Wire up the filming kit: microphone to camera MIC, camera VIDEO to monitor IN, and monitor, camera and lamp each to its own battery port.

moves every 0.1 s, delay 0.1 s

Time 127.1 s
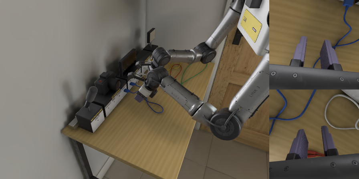C538 R522657469473595514478480595030e605630501 L505653429455587523546500589030e583628363

R514503501502482493500
R515504501502482493500
R515503501501482493500
R515502501501483493500
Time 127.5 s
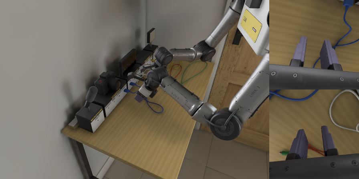C538 R528658470479597511451480585030e606629507 L505653429455587523546500589030e583628363

R515502500501482493500
R515503500501482493500
R515503500500482494500
R516502500499482494500
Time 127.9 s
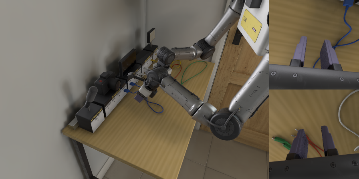C538 R535659470487599507429486569030e607629512 L505653429455587523546500589030e583628363

R517502500499482494500
R516502500499482494500
R516502500499482495500
R515501500499483495500
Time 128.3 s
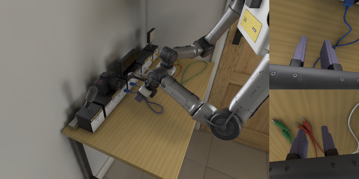C538 R542660470494600503412493547030e608628517 L505653429455587523546500589030e583628363

R514501500499484495500
R511501500499488496500
R508501500499492498500
R504500500499496499500
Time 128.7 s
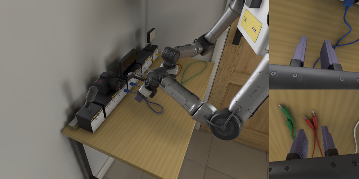C538 R547661469499600501404499528030e609627522 L505653429455587523546500589030e583628363

R501500500
hold
hold
R496508493500500500486
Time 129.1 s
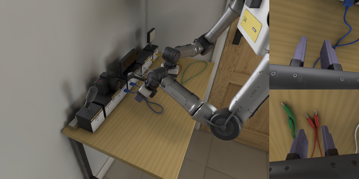C538 R548661469500600500403500526030e609627522 L505653429455587523546500589030e583628363

R492517487
R491523482
R492524484
R494522490
